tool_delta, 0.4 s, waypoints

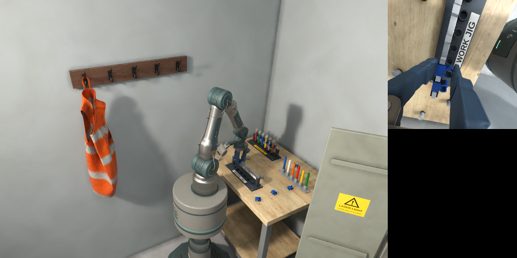R 300 1135 1559, -1 100 0, -89 0 -45, 32. Base. Camera 1218, 0 49 87, 100 0 0

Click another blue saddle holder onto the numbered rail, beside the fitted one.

R500500494496500500468 B500500500
